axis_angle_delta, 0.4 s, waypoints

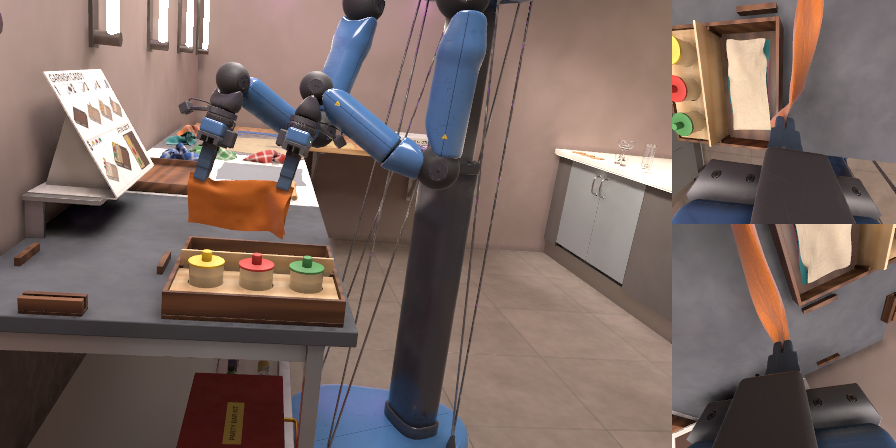R 545 -21 1024, 29 7 -96, 49 85 21, 2. L 382 72 1023, 29 7 -95, -48 -85 -21, 2. Base. Camera 857 1257 1286, -44 -86 -26, -90 43 10

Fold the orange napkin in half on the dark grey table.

right position: 0.7 -2.4 -2.6; rotation: 0.80 -0.33 0.50 0.7; gripper: 0.3
left position: 0.7 -2.5 -2.6; rotation: 0.50 -0.56 0.66 0.7; gripper: 0.4
base: 0.0 0.0 0.1
